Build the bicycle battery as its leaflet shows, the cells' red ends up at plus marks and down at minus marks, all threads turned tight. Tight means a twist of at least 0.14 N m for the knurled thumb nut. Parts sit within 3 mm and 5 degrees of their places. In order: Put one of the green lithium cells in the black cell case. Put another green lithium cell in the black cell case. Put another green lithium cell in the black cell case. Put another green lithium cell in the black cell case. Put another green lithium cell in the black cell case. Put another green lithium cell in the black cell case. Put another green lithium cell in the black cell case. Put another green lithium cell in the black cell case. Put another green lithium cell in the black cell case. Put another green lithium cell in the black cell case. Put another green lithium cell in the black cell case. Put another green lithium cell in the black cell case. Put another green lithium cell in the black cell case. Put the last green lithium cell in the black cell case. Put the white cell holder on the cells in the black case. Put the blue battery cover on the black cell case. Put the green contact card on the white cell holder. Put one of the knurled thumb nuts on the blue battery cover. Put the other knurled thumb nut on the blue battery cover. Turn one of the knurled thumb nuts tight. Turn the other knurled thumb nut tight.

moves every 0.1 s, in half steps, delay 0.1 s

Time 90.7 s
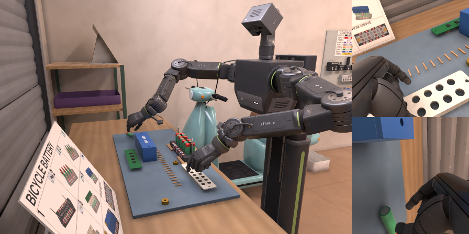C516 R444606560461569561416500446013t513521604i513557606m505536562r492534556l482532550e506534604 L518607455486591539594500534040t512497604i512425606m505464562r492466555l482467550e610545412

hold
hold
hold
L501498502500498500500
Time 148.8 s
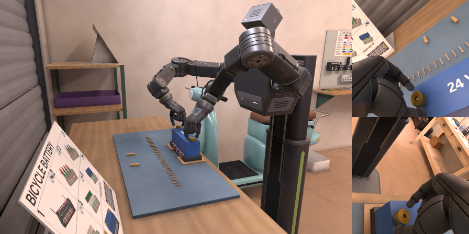C516 R502591533500600500593500462018t513518604i513560605m505537562r492534556l482533550e506530605 L516591490500600500587500550016t513481605i513441605m506463562r492467555l482467550e558506442

Rt500504500i500497500 L503502500500500500500t499495500i500505500
Rt500503500i500497500 Lt499496500i500505500
Rt500503500i500497500 Lt499496500i500505500
Rt500503500i500497500 Lt501497499i501504499
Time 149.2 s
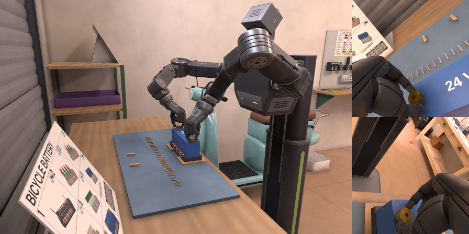C516 R502591533500600500593500462011t513523604i513556605m505537562r492534556l482533550e506530605 L516591490500600500587500550009t513476605i512445606m506463562r492467555l482467550e558506442

Rt500504500i500497500 Lt501492497i502508497m500500498r500499498l501500498
R503498500500508500500t500499500i500497500 L503500500500508500500t501488496i502512496m500500497r500500497
R503498500501546502500t500502500i500499500 L503500500500548500500t501489497
R501500502501594502500t500507498i500495498m500500498r500500498l500500499e521484568 L501498502500594500500t501489497m500500497r500500498l501500498e564548412
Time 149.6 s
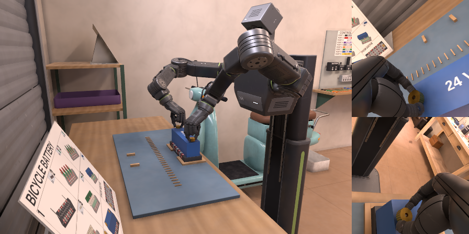C516 R502591533500600500589500455010t513523605i513554605m505537562r492534556l482533550e507530607 L516591490501600500590499543008t513475604i513446605m506463560r492466553l483467548e560506440

R501500502501628502500t501512497i501491497m500500497l500500498 L503498500500628500500r500500498e590572387
R503498500498638501500i501490497r500500497 L504500499501636502500m500500497r500500498l500500498e592568401
R503496500496622501500t502510497i501489497m500500497l501500498 L503500497501624502500
R503496500494604500500r500500498l501500498e528428524 L503500500503606500500m500500497r500500498l500500498
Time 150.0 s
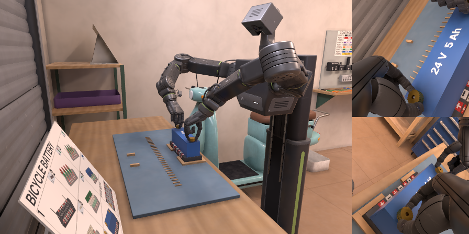C516 R502591533499600502533502406007t512525604i513554605m506537559r492534553l482533548e512522620 L516591490501600499595498468007t513474604i512445605m506463557r492467551l482467546e574515425

R503498500496590501500t502511497m500500497r500500498 L503498500503590500500e514470504
R501498502497582500500r500500498l500500498e520396465 L500498500503580500500e504494499
R506498500499574498500e513440478 L500498500503574503500m500500498r500499498l500499499
R506498500499570498500t500511497m500500498r500500498l500500498e500512513 L500498500501570502500
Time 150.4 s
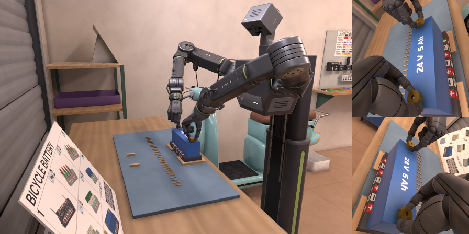C516 R502591533500600501483500401007t513526604i513554605m506537556r492534551l482533546e516507617 L516591489501600499567499426007t513474604i512445605m506463554r492466549l482467545e576513424

R503498500500568500500e490562532 L501498502501570502500
R501498502498582501500 L503498503502580499500
R500498500498606501500t504510497m500500498r500501498l500501498 L504500502502604499500i502513496m500499499r499499499l500499499
R500498500498628501500e467532442 L504500502502628499500
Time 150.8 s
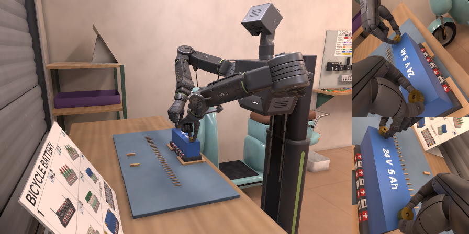C516 R503591533501600501439501421007t512526604i513555605m506537554r492534549l482534544e514517620 L515591490501600499525499403007t514474604i513445605m506463553r492465548l482466544e573524422

R500498500498640501500e465490391 L504498502503640500500
R502496499500622503500t501505499i501494499e475454377 L503498500503622500500t500495498i501507498
R502496499501576504500t499501500i500499500m500500501r500500501l500499501e489450407 L503498500503576500500t500499500i500501500
Rt499500500i500502500 Lt501500500i500499500
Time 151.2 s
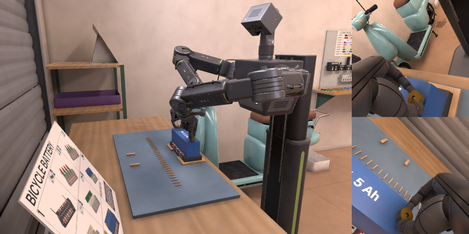C516 R502591533500600499402500479009t511524604i513554605m506537553r492534548l482534543e510512604 L515591490500600501455501411009t513475604i513445605m506462552r491465547l482465543e562531430

Rt500500499i500502500l500500501 L504498502498506501500t501501500i500498500
R503498503503478500500t501499500i500503500e504494515 L504500502498476501500t500501500i500498500
R501500502502432499500t501498500i500503500 L501500502497430500500t500502500i500497500
R501500502502390499500t501494500i500504500m500500503r500500502l500500501e521532605 L500500500497388500500t500505500i500496500m500501504r500500502l500500501e564476451
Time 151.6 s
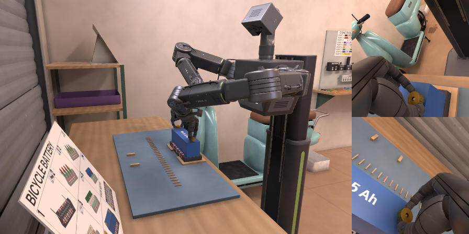C516 R502591532500600500405500469012t512523604i513558605m506537554r492534549l482534544e511511605 L516592490500600500466500406012t513477604i512442605m506462552r491465547l482465543e564531428

R503500503500366500500m500500505r500500503e527546619 L503498500498366501500m500501505r500501503l500502504
R502498506498368501500i500502500m500500505l501498503 L504496502501368502500i500498500m499500505r500501506l500501503
R501498504497386500500m500500505l501498503 L503496503503386503500m499500505e544432487
R500496500497406500500r500500502e514464504 L501496502503406503500m500500505l500500501
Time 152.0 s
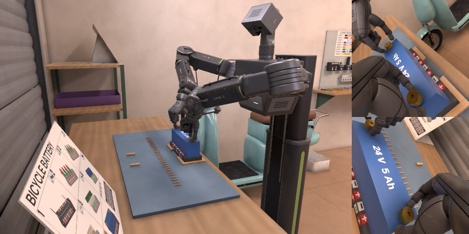C516 R503592533500600502453502412018t512518604i513561605m506537560r492534552l482532547e515514620 L516592490501600498541498409018t513482604i512439605m505463558r491466552l481466546e575522422

R497496497497418500500e503490500 L503498500501418502500m500501503r500500502l500500501e509436514
R496496498497418500500r500500502l500500501e493544514 L504498502502418499500m500500502r500500502e509490498
R497496500497410500500l500500501 L504498505500410500500l501500501e507542484
R503498500499402498500r500500502l500500501 L500496503500402503500l501500501
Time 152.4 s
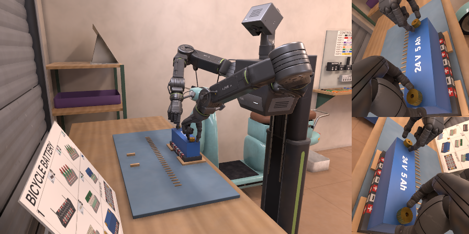C516 R502591533499600502502502400019t512518604i513561605m506537562r492534554l482532548e514517622 L516592490502600499580498440018t513482604i513439605m505464562r491466555l482466547e577518422

R503498500499388498500 L497496500500386506500l500500501
R504498499499372498500l500501501e466564445 L497496500501372504500l500500501e439520533
R503498500497362497500 L500498503500362503500l500500501e408478567
R503498500497362497500e465524399 L500498503500364503500e395428605
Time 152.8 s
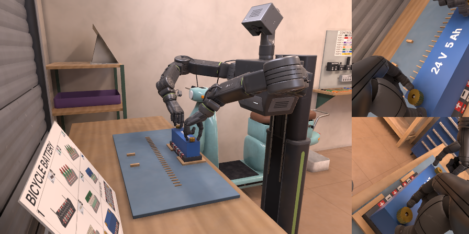C516 R502591533499600501568501427019t512518604i513561605m506537562r492534555l482533550e509529615 L516591490501600501600499508018t513482604i513439605m505463562r491466555l482467549e569522426

R503498500499400498500 L501498502497402503500e420426594
R503500500500446500500 L502496499496446501500l500500501
hold
R504498499
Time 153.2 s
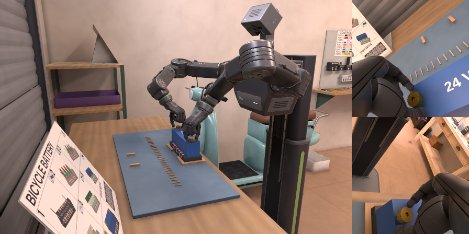C516 R502591533500600499593499463019t512518604i513561605m506537562r492534555l482533550e506530605 L516591490500600501587500550018t513482604i513439605m505463562r491466555l482467550e559513438

Ll501501500
hold
hold
R501500502500502500500t501504500i500496500 Lt499495500i500505500e498492507
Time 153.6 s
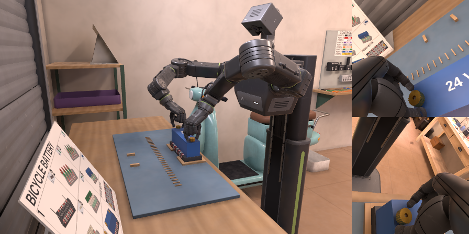C516 R502591533500600500593500463019t512518604i513561605m506537562r492534555l482533550e506530605 L516591490500600500586500550018t513482604i513439605m505463562r491466555l482467550e559513438

L501500502498502501500
Ri500496500 Li500505500e498482510
Rt500503500i500496500 L501500502500500500500t500496500i500506500e498480513
Rt500503500i500496500 L503498500t500496500i500505500e499476514
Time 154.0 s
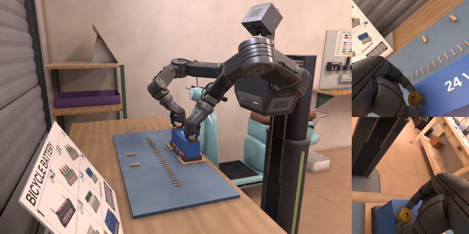C516 R502591533500600500593500462012t513522604i513556605m506537562r492534555l482533550e506530605 L516591490500600500587500550010t512477604i513445606m505463562r491466555l482467550e558510440

Rt500503500i500495500 L503498500500500500500t500496500i500506500e501480510
Rt500503500i500499500 Lt501497499i501504499e499486508
R503498500501508502500t500503501 L503498500500508500500t501493498i502509497m500500499r500500499l500499499
R501500502501548502500t500502500i501495499e509492532 L503500500500546500500t501489496i502513495m500500497r500500497l500500498
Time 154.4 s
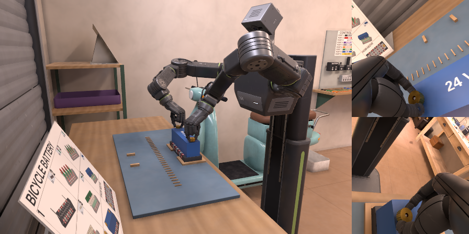C516 R502591533500600500592500461009t513524605i513555606m506537562r492534555l482533550e506530605 L516591490500600500587500549008t513476604i513446606m505463562r491466555l482467549e558507441

R501500502501594502500t500506498i501490497m500500499r500500499l500500499 L503500500502592499500l501500498e564540417
R503500503500626500500t501510497i502486496m500500497r500500497l501500498 L504500502502628499500t501488497i502513496m500500497l501500498e590564393
R503498500498636501500t502510497 L504498499501638502500m500500497r500500498l501500498e593566403
R501498502497624500500t502509497m500500497l501500498 L503498497501624502500r500500498l500500498
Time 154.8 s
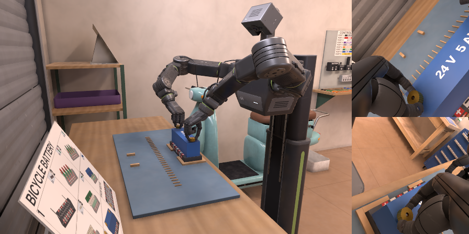C516 R502591533499600502551502414007t512525604i513553605m506537559r492534553l483533548e511525618 L516592490502600499599498487007t513474604i513446606m505463558r492466552l483467547e571514427

R501498502496606501500m500500497r500500498l500500498e528430526 L503498500503606503500
R501498502496592501500t501510497r500500498l500500498 L501500502503592500500t500491497m500500498r500500498l500500498e513470502
R503498503498582501500m500500497r500500498l500500498e519404473 L500498500501582502500e504492499
R505498503500576500500e511448485 L499498498501576502500
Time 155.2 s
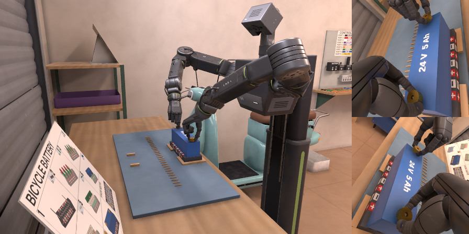C516 R502591533499600501493501400008t513525604i513553605m506537556r492534551l482533546e515511619 L516591490501600499574499433007t512474604i513446606m505463556r492466550l482467545e576512425

R506498500499574498500m500500498r499500498l500501498 L500498500501574502500m500500498r500499498l500499499
R503498500498574501500 L501498502503576500500
R501498502498592501500t503509497m500501498r500501498 L503498503502592499500
R501498502500614503500e474540472 L503500500502614499500t499490497m500499499r500499499l500499499
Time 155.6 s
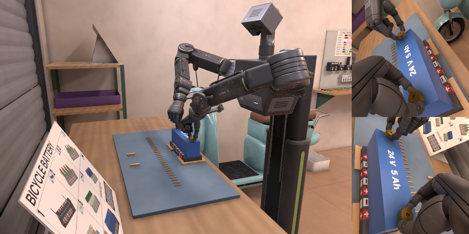C516 R502591533501600501449501414007t512526604i513554606m506537554r492534549l482534544e515514620 L515591490500600499536499407007t514474604i513446606m505463554r492466548l482466544e575522422

R501498502500634503500 L503498500502632499500
R503498500500640503500t502508498i501489496r500501499l500501499e465488388 L503498500503640497500t499491497i502513496e417542554
R503498500500608503500t500504499i500495499e478464390 L504498502503608497500t500496499i501506498
R503498500500562503500t499500500i500501500r500499500l500500501e494456421 L503498500502562499500t501500500i500499500m500501500r500501500l500501501
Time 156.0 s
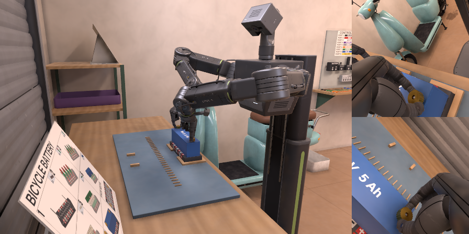C516 R502592533501600500404501474009t513525604i513553605m506538553r492535547l482535543e510514606 L515591490500600500461500408008t514475604i513446606m505462553r492465547l482465543e563530429

R503496500501522502500t499500500i500502500r500499501l500499501 Lt500501500
R503498503501502502500t500499500i500502500 L504498502499502498500t500502500i500499500
R501498502503464500500t501498500i500502500 L503498503499462498500t500502500i500499500
R501500502502416499500t501496500i501504500 L501498502498416501500t500504500i500496500e549490462
